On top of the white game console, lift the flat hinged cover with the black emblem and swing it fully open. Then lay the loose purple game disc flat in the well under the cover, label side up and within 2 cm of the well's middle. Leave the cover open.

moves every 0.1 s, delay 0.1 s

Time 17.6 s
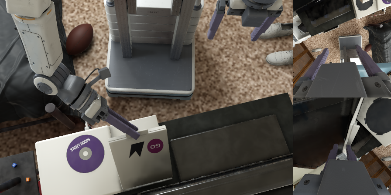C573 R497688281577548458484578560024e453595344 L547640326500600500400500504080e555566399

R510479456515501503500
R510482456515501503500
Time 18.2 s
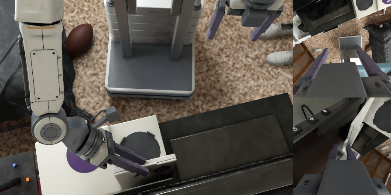C573 R502679260573562472480559578024e459599340 L547640326500600500400500504080e555566399

R503498488
hold
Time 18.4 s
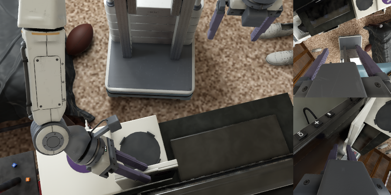C573 R503679256573563474480556580024e460602338 L547640326500600500400500504080e555566399

hold
hold
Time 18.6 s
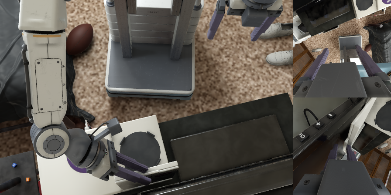C573 R503679256573564474480556581024e460604337 L547640327500600500400500504080e555566399

R498495506498500500500
R494493513496501500500
R483497522492504501500
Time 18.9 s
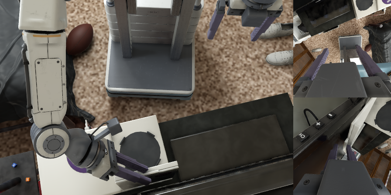C573 R503678256573564474480556580024e460603337 L547640326500600500400500504080e555566399

R471506526489507502500
R461517528487510505500
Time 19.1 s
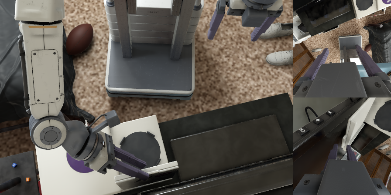C573 R501677259572562470481559578024e459598341 L547640326500600500400500504080e555566399

R457524528486512506500
R458532523486513507500
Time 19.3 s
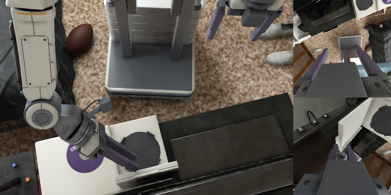C573 R494680264569561461485565574024e457593345 L547640326500600500400500504080e555566399

R460539518485513507500
R463545512485513507500
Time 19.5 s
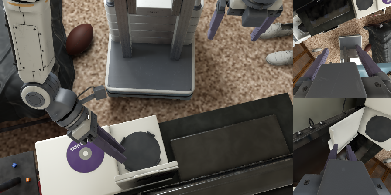C573 R487685269563559450488571569024e454591348 L547640327500600500400500504080e555566399

R464547509485513507500
R465547507485513508500
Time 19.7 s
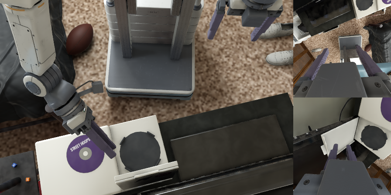C573 R480693271556557440490577563024e451593346 L547640326500600500400500504080e555566399

R464547507485513508500
R464547507484514508500
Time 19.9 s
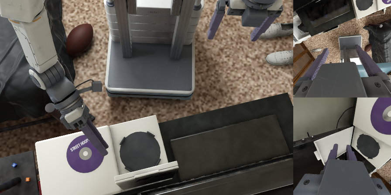C573 R474701273549553431492582557024e448599342 L547640326500600500400500504080e555566399

R464545507484514508500
R467542507486513507500
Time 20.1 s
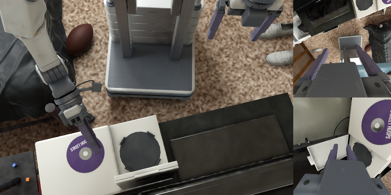C573 R467709274541548422493587549024e445607337 L547640326500600500400500504080e555566399

R471537507488511506500
R478528506490508505500
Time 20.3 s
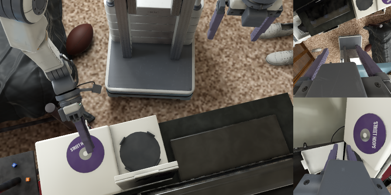C573 R461717275532542415493591542024e442617333 L547640326500600500400500504080e555566399

R485519504493506503500
R492510502
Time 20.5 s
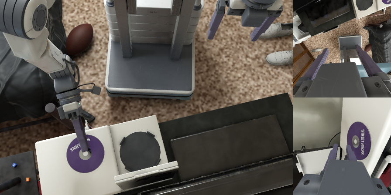C573 R457723276526537411492593536024e439626331 L547640326500600500400500504080e555566399

hold
R499501500
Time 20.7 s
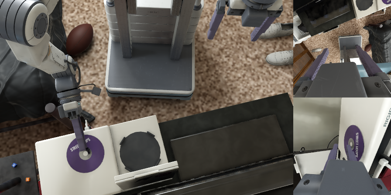C573 R455726277523534409492594533024e438630330 L547640326500600500400500504080e555566399

hold
hold
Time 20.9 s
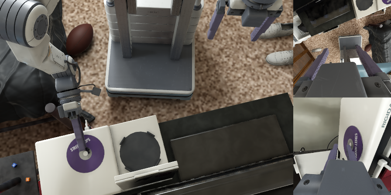C573 R455726277523534409492594533024e438631330 L547640326500600500400500504080e555566399

R500503500
R500506500
R500509500
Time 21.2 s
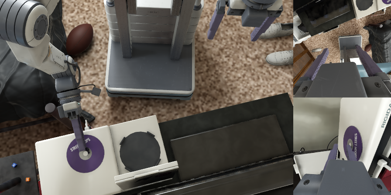C573 R455726277523534409492594533024e438631330 L547640326500600500400500504080e555566399

R500508501
R500506503
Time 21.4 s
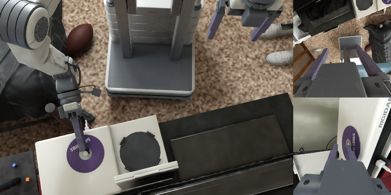C573 R455728277523534409492594533024e438632329 L547640326500600500400500504080e555566399

R499503507
R497503513
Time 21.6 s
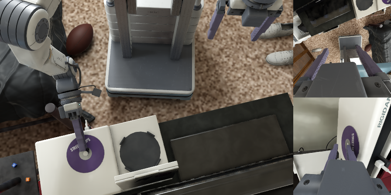C573 R455728277523533409492594532023e438634329 L547640326500600500400500504080e555566399

R496503519
R495504522
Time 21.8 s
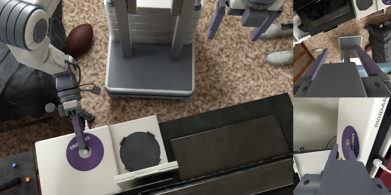C573 R454728279523533408492594532023e437634330 L547640326500600500400500504080e555566399

R495504523
R496504520
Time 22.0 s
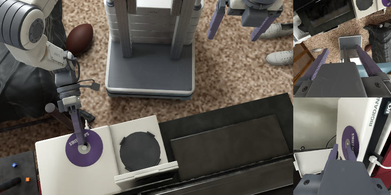C573 R453728283523533408492594532023e434635331 L547640326500600500400500504080e555566399

R498504516
R499504510
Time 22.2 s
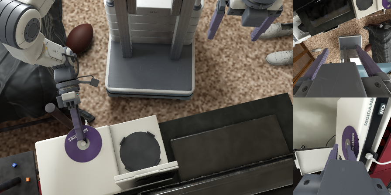C573 R452728285523533408492594532023e433635331 L547640327500600500400500504080e555566399

hold
hold
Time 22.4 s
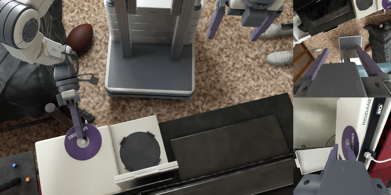C573 R452728286523533408492594532023e432635331 L547640326500600500400500504080e555566399

hold
R500503502
R500502503
R499498506500500500500
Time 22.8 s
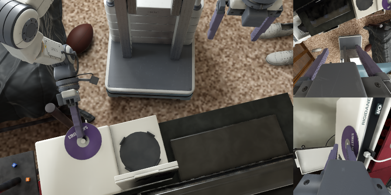C573 R452728287523533408492594532023e431635331 L547640326500600500400500504080e555566399

R498494511498500500500
R495494521493500499500
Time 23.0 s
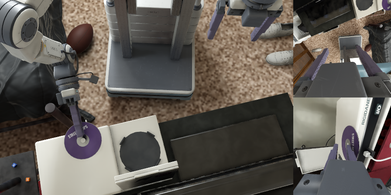C573 R452728288523532408492595531024e430636332 L547640326500600500400500504080e555566399

R493496530489500497500
R491502534486500496500
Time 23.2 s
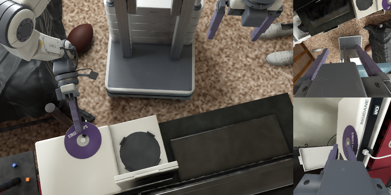C573 R451727292523528407493596527024e429637333 L547640326500600500400500504080e555566399

R492507531484500496500
R495513521484500496500
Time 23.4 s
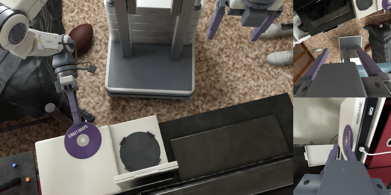C573 R449727298524520405495598519024e422644335 L547640326500600500400500504080e555566399

R498518510485500496500
R501516498488500497500
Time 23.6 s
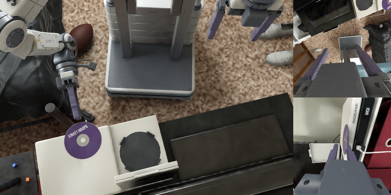C573 R448731301524507403499600507024e416659340 L547640326500600500400500504080e555566399

R503511491
R503505486497500500500
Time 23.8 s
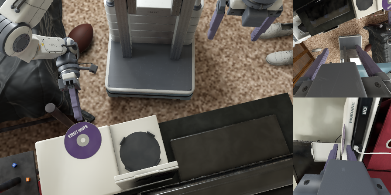C573 R448733301524502403500600502024e417662340 L547640326500600500400500504080e555566399

R503502486499500500500
R502501490
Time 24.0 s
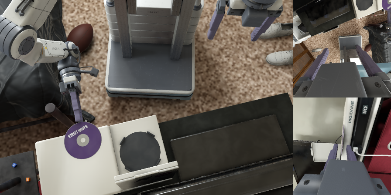C573 R449733298524500403500600500024e419664339 L547640326500600500400500504080e555566399

hold
hold
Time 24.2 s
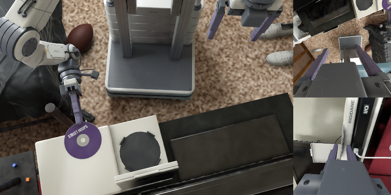C573 R449734297525500403500600500024e421664338 L547640326500600500400500504080e555566399

hold
R500499500500500500476
hold
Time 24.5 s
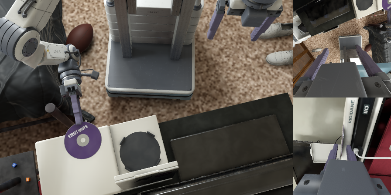C573 R449734296524500403500600500024e421664337 L547640326500600500400500504080e555566399

hold
hold
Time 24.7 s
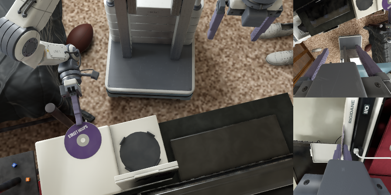C573 R449734296524500403500600500000e421664337 L547640326500600500400500504080e555566399

R501499500
R502492500
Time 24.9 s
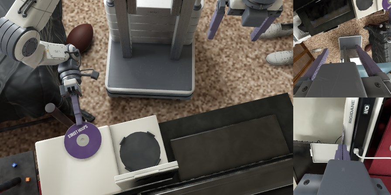C573 R449733296524500403500600500000e421664337 L547640326500600500400500504080e555566399

R507485499501499500500
R522485495502496501500
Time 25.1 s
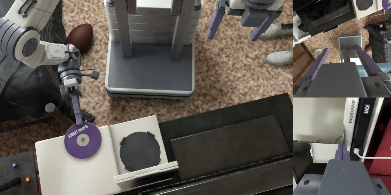C573 R450733296524500403500600500000e421664337 L547640326500600500400500504080e555566399

R538490491504493502500
R550495488505491502500
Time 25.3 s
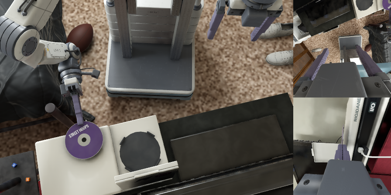C573 R452730296526501403500600501000e423660335 L547640326500600500400500504080e555566399

R554497487505491502500
R556497487505490502500
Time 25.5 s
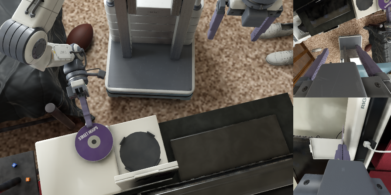C573 R461729294531505405498600504000e431657331 L547640326500600500400500504080e555566399

R556498488506490502500
R554498488506490502500
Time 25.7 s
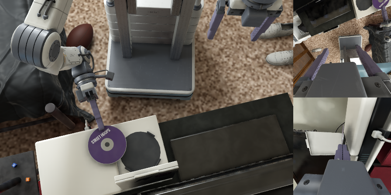C573 R471728291536508407496600507000e441654327 L547640326500600500400500504080e555566399

R551499489506491502500
R539505492504493502500
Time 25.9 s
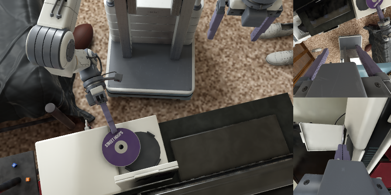C573 R481728289542512410495599511000e450650325 L547640326500600500400500504080e555566399

R526512495503496501500
R512517498
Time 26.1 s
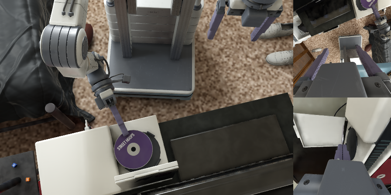C573 R489728288546515413493599513000e458648324 L547640326500600500400500504080e555566399

R505516499501499500500
R501510500
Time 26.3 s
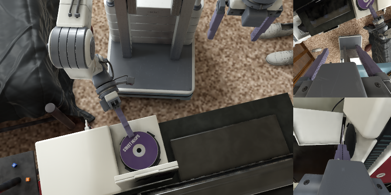C573 R492731287547517413492599515000e461650324 L547640326500600500400500504080e555566399

R500505500
hold
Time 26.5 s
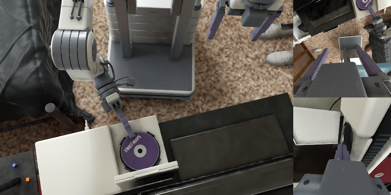C573 R492734287548517414492599515000e461652324 L547640326500600500400500504080e555566399

hold
hold
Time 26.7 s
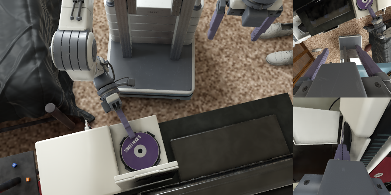C573 R492734287548517414492599515000e461652324 L547640326500600500400500504080e555566399

R500499500500500500513
hold
hold
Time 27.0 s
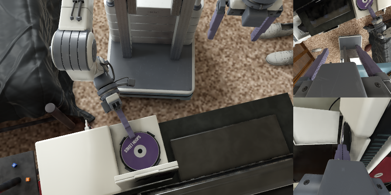C573 R492734287548517414492599515002e461652324 L547640326500600500400500504080e555566399

R500500500
R500500500501500501500
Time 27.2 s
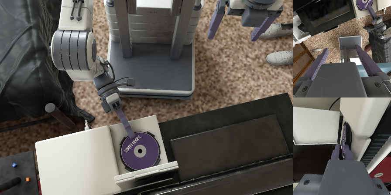C573 R492734287548517414492599515013e461652324 L547640326500600500400500504080e555566399

R500501500503500502500
R500501500507500504500
